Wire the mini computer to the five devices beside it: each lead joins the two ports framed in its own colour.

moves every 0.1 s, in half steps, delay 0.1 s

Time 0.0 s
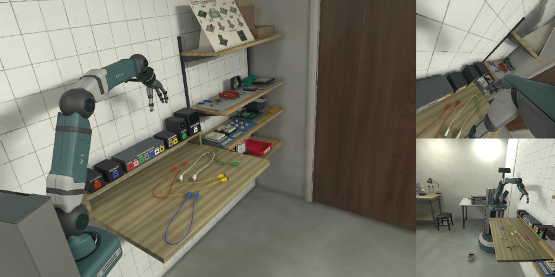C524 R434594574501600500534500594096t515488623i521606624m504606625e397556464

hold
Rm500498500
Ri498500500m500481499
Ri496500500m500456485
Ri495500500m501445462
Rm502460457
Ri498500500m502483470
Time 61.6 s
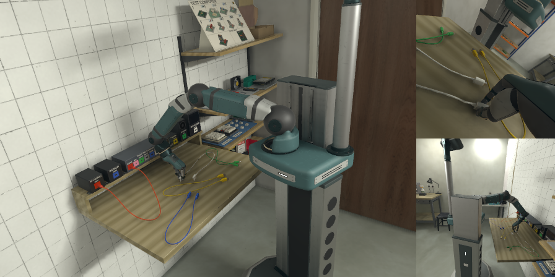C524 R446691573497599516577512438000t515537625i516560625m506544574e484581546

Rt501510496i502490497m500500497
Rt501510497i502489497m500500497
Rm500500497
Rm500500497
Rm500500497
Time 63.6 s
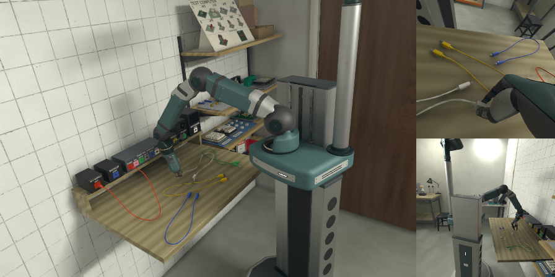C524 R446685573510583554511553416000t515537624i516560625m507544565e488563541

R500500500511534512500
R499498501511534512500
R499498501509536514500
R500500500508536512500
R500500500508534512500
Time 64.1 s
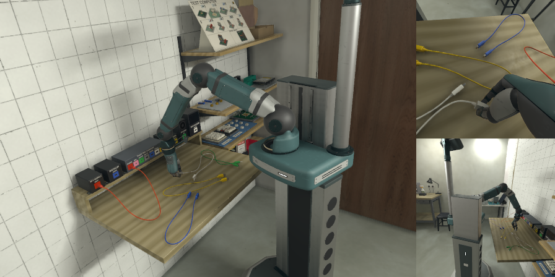C524 R446685573519580557477560423000t515537624i516560625m507544565e490559540

R497500500507534514500
R497500500507534514500
R500500500505534515500
R500500500504534514500
R499500501502536515500
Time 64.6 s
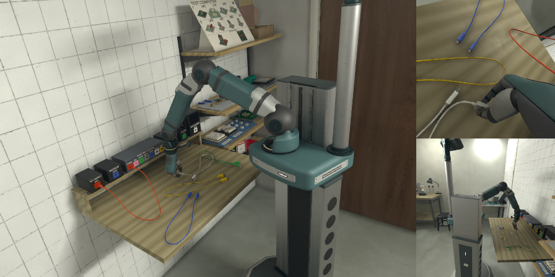C524 R446685573526580554449559437000t515537624i516560625m507544565e492556540

R499500501502536515500
R500500503502534515500
R500500503501534517500
R500500500501534517500
R500500500500534516500
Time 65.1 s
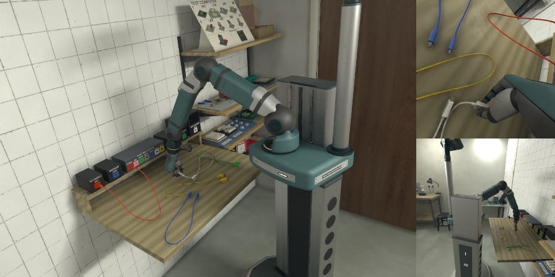C524 R446685573530584546424550459000t515537624i516560625m507544565e494553540

R500500500498534517500
R500500503498534517500
R500502503497532519500
R501502501497532519500
R501500501497532519500
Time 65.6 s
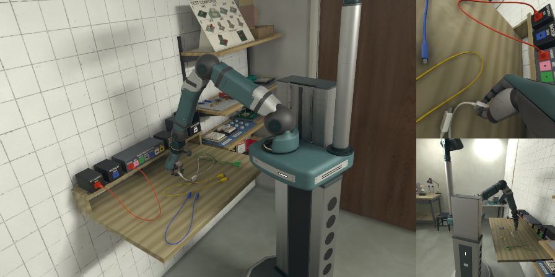C524 R446685573529589534408535485000t515537624i516560625m507544565e496552541

R501500501496532520500
R500502503496532520500
R503504503494532519500
R503506503493532520500
R501506501494532522500
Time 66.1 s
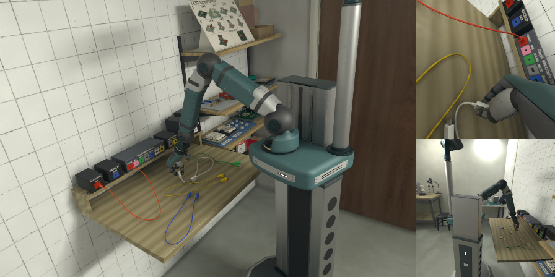C524 R446686574520595522402518513000t515537624i516560625m507544565e497551542

R504510501494528522500
R503516503497522521500
R503522500503514521500
R503518497512496513500
R501512496520478502500
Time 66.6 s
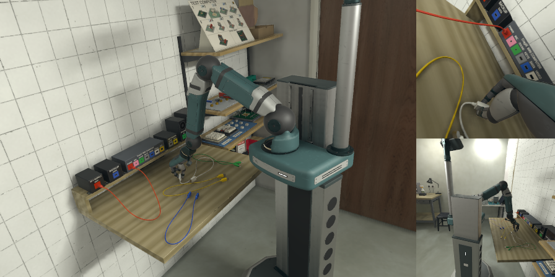C524 R446691574506598521404500527000t514537624i516560625m507544565e495555544

R501506496524470497500t502504499m500500501
R501506496525470496500
R502504494527472497500
R501504496527472500500
R502504494527474500500
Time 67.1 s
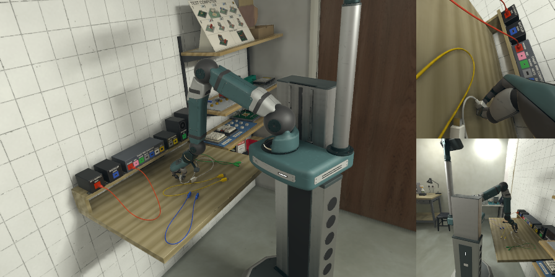C524 R446691573499590544400499501000t515537624i516559625m507544566e493557543

R502504494528474501500
R503504497530476502500
R504504496531478504500
R504504496530478505500
R503504497531480504500
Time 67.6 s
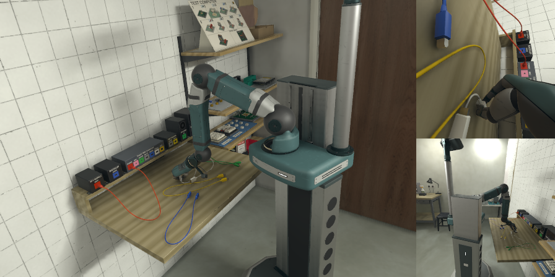C524 R446692573485574565402499478000t516537624i516559625m507544566e490562543

R503506497531480501500
R503506497532478497500
R503506497532480494500
R503504497529480494500
R501504499525484493500
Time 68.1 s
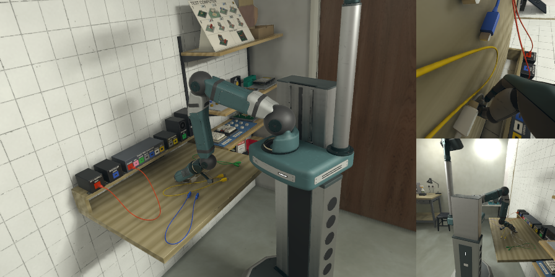C524 R446692573473553580408511461000t516537624i516559625m507544566e486569543

R501504499521488494500
hold
R500500500503498500500
hold
hold
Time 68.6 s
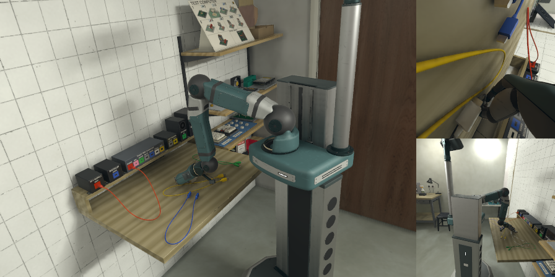C524 R446692573469546583411517458000t516537624i516559625m507544566e486571543

R500470500505496497500t500508497i501491497
R503442503511492494500t501513495i502486495m500500499
R511436521518492489500t501514495m500500498
R520446544526494486500
R524460561530494481500t501513496m500501498
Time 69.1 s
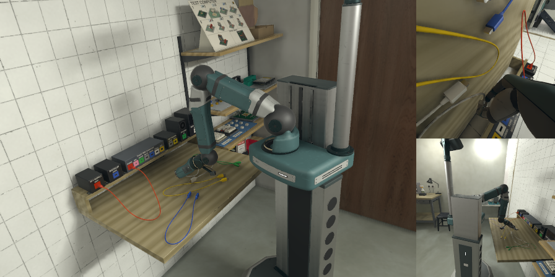C524 R449679579468535588416532457000t516538624i516559625m507544564e491560543

R528472568529496480500
R531478573529498480500
R533482577530498478500
R533486577528498477500
R533486577528498477500
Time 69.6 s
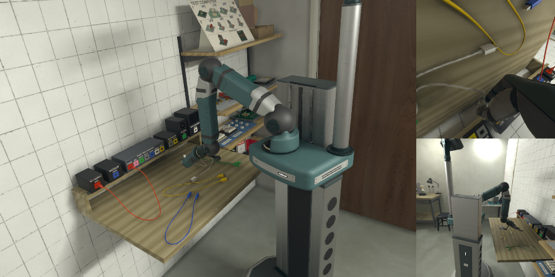C524 R457673598470517594427559466000t516538624i516559625m507545563e499556551

R535488579527498476500
R536488580525498474500
R536490580524498476500
R536490580524496473500
R536490580524496473500
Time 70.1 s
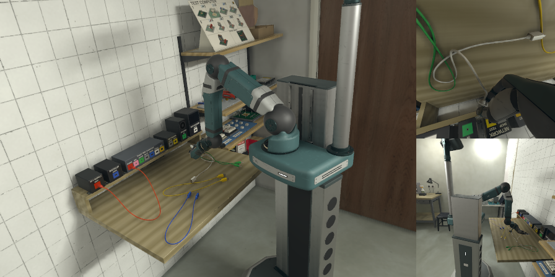C524 R465670617470503595442579479000t516538624i516559625m507545563e507556560

R535490579521496473500
R533490580520496472500
R532488582520494472500
R530490580520494472500
R529490576518494471500
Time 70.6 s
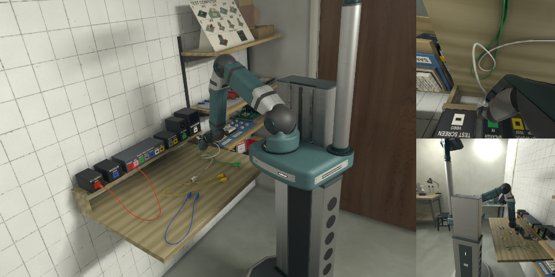C524 R474666641463493593469595495000t516538624i516559625m507545563e514558567

R521492567515494474500
R512492556513494479500
R497496543509494484500
R485498529506494490500
R485500516502496494500
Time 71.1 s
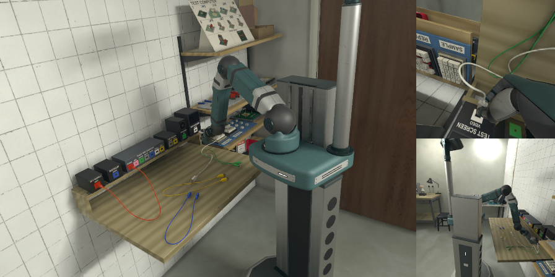C524 R474665652457491590483599502000t516538624i516559625m507545563e517561571

R492500506
hold
hold
hold
hold
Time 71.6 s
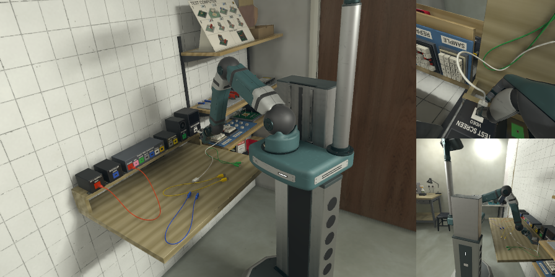C524 R473665653456491589485599502000t516538624i516559625m507545563e517561571

R496498507500500497500
R494498513498498496500
R495500512
R495500506
R492498506
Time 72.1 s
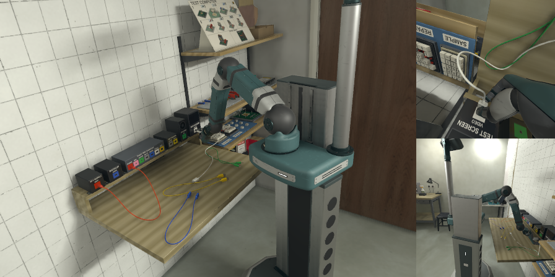C524 R471665655455492589486599501000t516538624i516559625m507545563e517562571

R489498506
R492496503
R493494502503500503500
R493494502512498508500
R493494502519498512500
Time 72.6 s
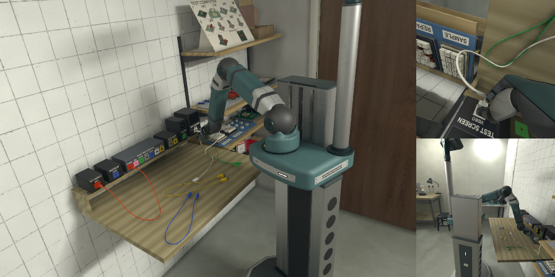C524 R470664656455489589484599505000t515538624i516559625m507545563e516563571

R494494500506500502500
R496494499488500492500
R497494500488500492500
hold
hold
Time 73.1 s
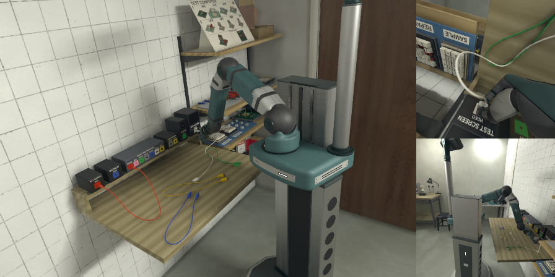C524 R469664656455492589486599502000t515538624i516558625m507545563e516562571

hold
Rt502517494i503483493
Rt504527488i505473487
R496498502t505532484i507469483
R495496503
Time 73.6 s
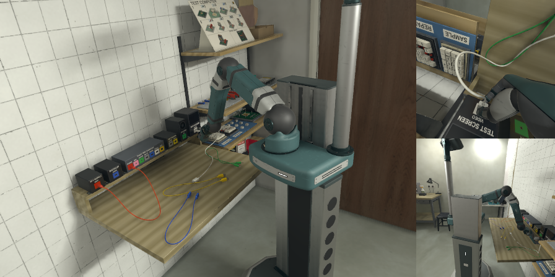C524 R469664656455492589486599502000t515538624i516558625m507545563e516562571

R489494506t505532484
R484492509
R481494512500498500500
R480494514
hold
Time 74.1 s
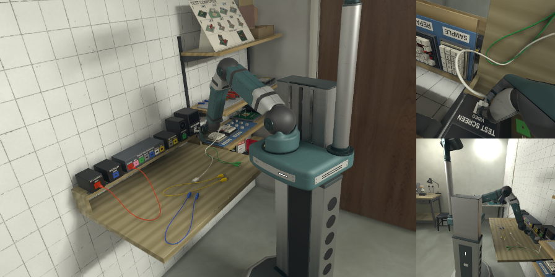C524 R468664657454493589487599501000t515538624i516557624m507545563e516562571

Rt504533483i506470484
hold
hold
R493496505t502517494i503484494
R500498500t500499500i499500500
R501498501500500500500t500498500i499502500
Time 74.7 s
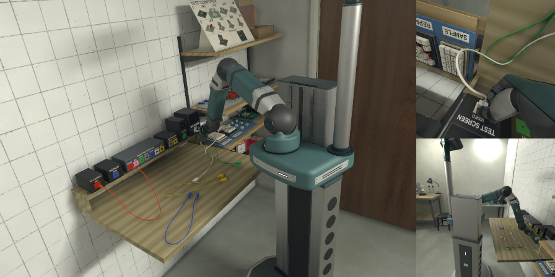C524 R468664657454493589486599501000t516538624i518558625m507545563e516562571

R501498501t500496500i499503500
Rt499492500i499505500m500500502
Ri499506500m500498506
Rt500495500i499505500m500499504
R501502496i499500500m500498505
